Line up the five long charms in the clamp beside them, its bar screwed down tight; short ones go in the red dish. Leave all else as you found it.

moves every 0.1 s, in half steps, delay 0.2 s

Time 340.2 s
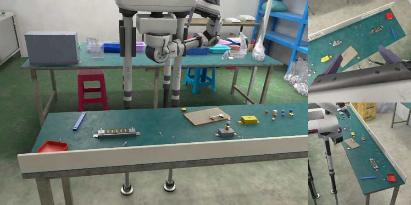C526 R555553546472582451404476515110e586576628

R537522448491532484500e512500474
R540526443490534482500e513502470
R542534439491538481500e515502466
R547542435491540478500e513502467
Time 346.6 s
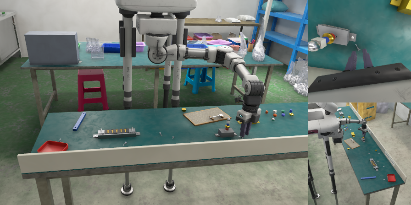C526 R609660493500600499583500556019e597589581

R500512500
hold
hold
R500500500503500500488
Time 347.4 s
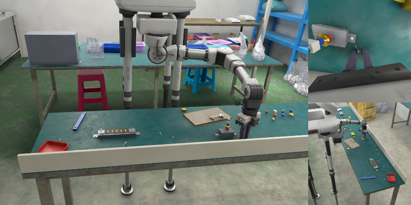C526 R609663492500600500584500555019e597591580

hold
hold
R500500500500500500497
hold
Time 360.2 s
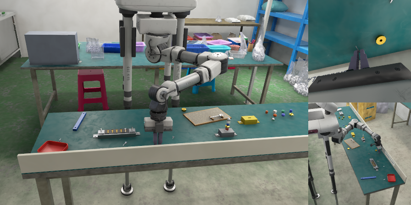C526 R509657462502598480599501515006e576585529

R445468546500392524500
R445476546498390525500
R445484546500388527500
R445488546504388526500
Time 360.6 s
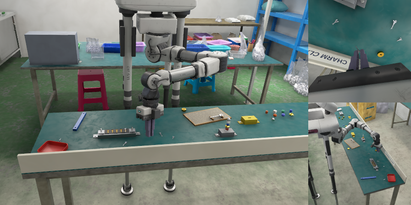C526 R499647469501598481568513572006e574583528

R445494546513388523500
R443496545522388518500
R448502544526388512500e460514461
R448506544531390505500e450518456
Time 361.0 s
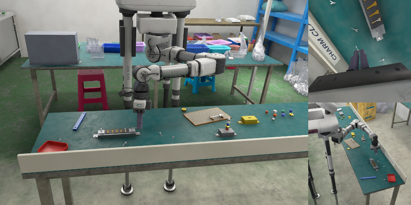C526 R488645479498599484496516599006e571585524

R448512544533390498500
R448516544533392492500
R451528541528398489500
R455534537521408487500
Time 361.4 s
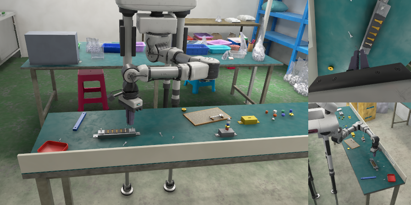C526 R477645487500600503428498569006e561588516

R469536525512436489500
R484530515507464493500
R496518504503486497500
hold
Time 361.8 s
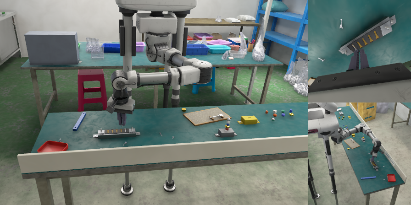C526 R469652495502598519401499515006e553590510

hold
hold
R497504500
R497508500
R497512500
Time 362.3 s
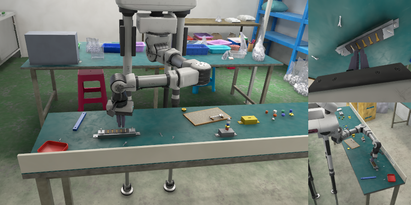C526 R468654495502598521400500509006e552591510

R499516501
R499516501
R500512500500500500503
hold
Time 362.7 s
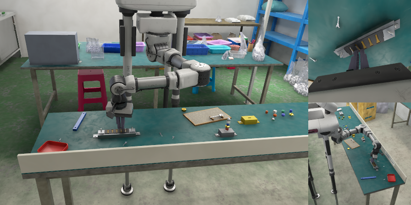C526 R467657495501598521400500509006e552593509

hold
hold
hold
hold
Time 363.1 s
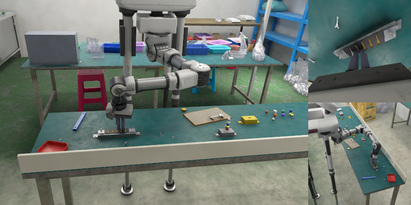C526 R467657495501598521400500509009e552593509

R500488500
R497474500499504501510
R479458494495528507500
R460452488491556511500
R442456482482582516500
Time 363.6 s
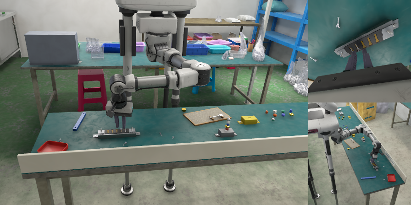C526 R467654495501598520401499511019e552592509

R433466479473596518500
R430476479466600519500
R429482477462600517500
R429486477460600512500
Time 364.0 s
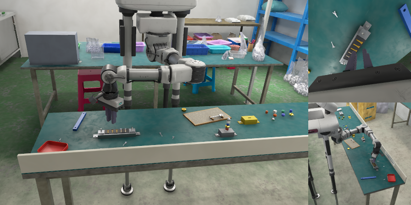C526 R455646491498600506423494564019e545588506

R428488476460602506500e470494487
R426488477466602498500e456492483
R425492478474604491500
R425494476482606486500
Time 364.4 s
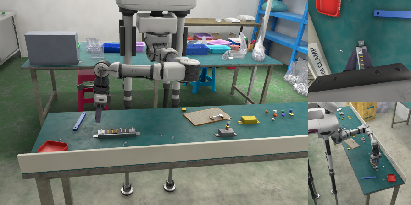C526 R441643487487598485482513598019e539586503

R425494476491608481500
R425494476500606476500
R425496476503606473500
R425500476507606475500
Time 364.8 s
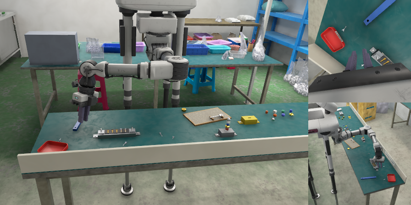C526 R426642482486598486554520582019e526583499

R426500477508606479500
R432500480507600483500
R440498481504590489500
R454498484499566493500
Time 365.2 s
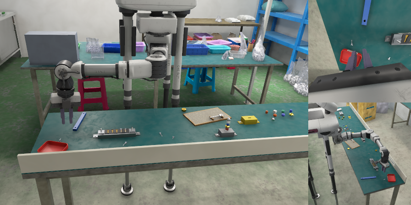C526 R411642477496600499597504525019e503582497

R471500491497544497500
R488500495497522500500
hold
hold
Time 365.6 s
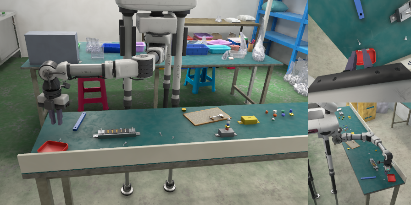C526 R403642475501600500599499483019e489582499

R500500500
hold
R500506500
R500514497
R502532493500502500500
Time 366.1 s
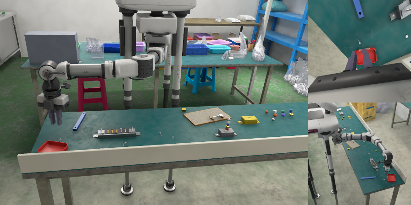C526 R403642474500600500598500482019e489582499

R503552492500504500500
R502568493
R502574496500502500500
R499562499
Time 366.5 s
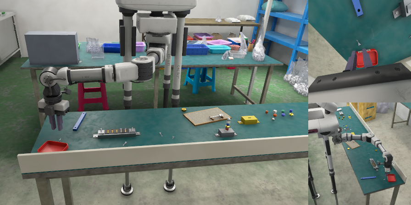C526 R403649473500600500598500481019e489585499

R500544500
R500522500
R501510499
hold
